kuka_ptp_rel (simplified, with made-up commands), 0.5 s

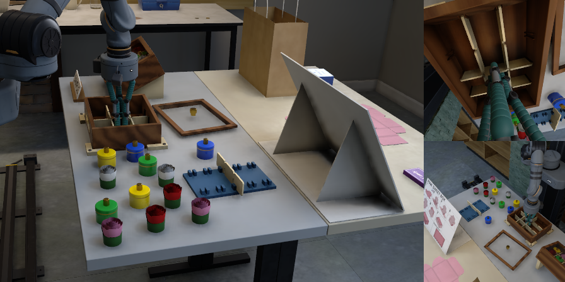R joints 31 -83 45 112 -6 26 -76, 414 197 834, 0 1 -100, 86 51 1, 8. Torso joints 774. Base. Camera 231 -1197 1435, 28 86 -42, 96 -29 5

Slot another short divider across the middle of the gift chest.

PTP_REL {A1 0.12, A2 0.08, A3 0.55, A4 -0.09, A5 0.45, A6 -0.52, A7 -0.36}
GRIP(19.7)
